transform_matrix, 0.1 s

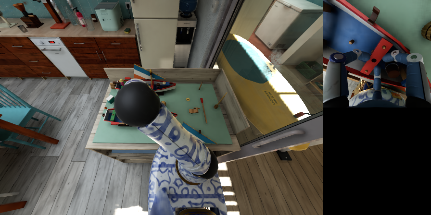R 376 235 925, 0 1 -100, 1 -100 -1, 28, tips 0 -25 132, 18 11 132, -16 10 132. Base. Head 0 57. Camera 10 151 1594, 55 0 -84, 0 -100 0
matrix: 1.000 0.015 0.000 0.376 0.015 -1.000 0.012 0.235 0.000 -0.011 -1.000 0.925; gripper: 0.028; thumb: 0.000 -0.025 0.132; index: 0.018 0.011 0.132; middle: -0.016 0.010 0.132
base: 0.000 0.000 0.000
head: -0.003 0.993

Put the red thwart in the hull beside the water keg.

matrix: 1.000 0.015 -0.001 0.376 0.015 -1.000 0.011 0.235 -0.001 -0.011 -1.000 0.925; thumb: 0.000 -0.026 0.132; index: 0.019 0.011 0.132; middle: -0.017 0.010 0.132
